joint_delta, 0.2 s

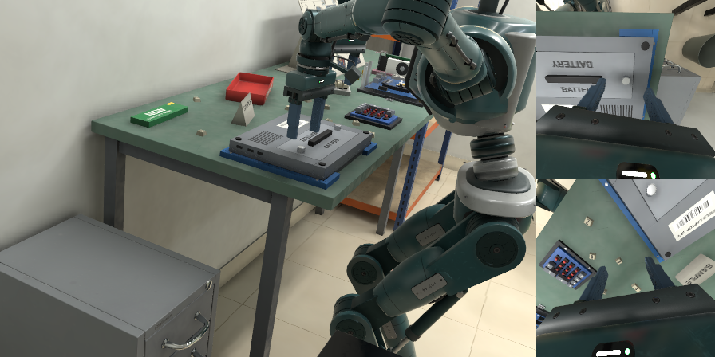R joints 101 28 -84 119 -76 94 -50, 333 -54 126, 0 1 -100, 61 79 1, 66. L joints -33 120 36 130 -71 74 -149, 334 267 88, -1 -1 -100, 39 92 -1, 67. Torso joints 322. Base. Camera 110 1409 461, 22 -89 -39, -95 -29 12

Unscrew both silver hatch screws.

R527468471494510467755465 L490498497504486492474465 B500500500
